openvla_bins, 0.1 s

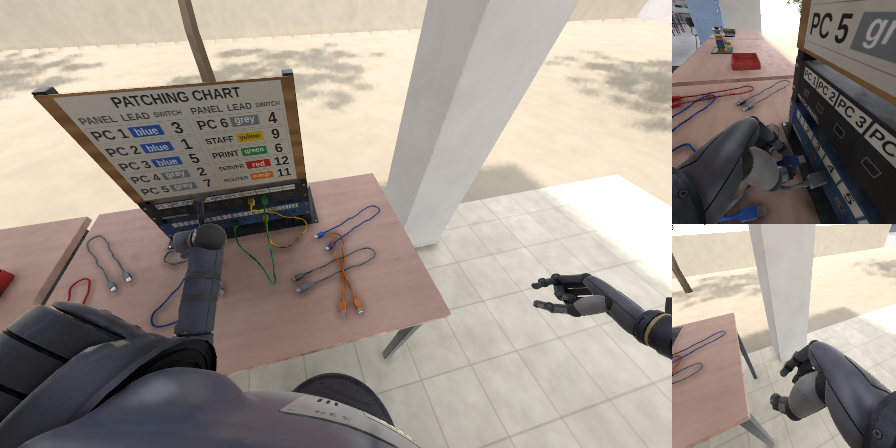R 443 153 485, -58 28 77, 45 -68 58, 17, tips 15 25 124, 15 69 126, 6 43 74, -10 40 66, -22 39 60. L -439 42 723, -14 2 99, 97 -18 14, 5, tips 15 -31 125, 17 -58 126, 7 -45 62, -10 -43 56, -22 -42 51. Base. Head 18 50. Camera 1461, 0 -64 -76

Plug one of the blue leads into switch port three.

128 128 128 128 128 128 44 128 128 128 128 128 128 128 128 128 128 128 128 128 128 128 127 127 130 128 128 128 0 128 130 128 128 126 128 128 128 128 128 128 128 128 128 128 128 128 128 128 128
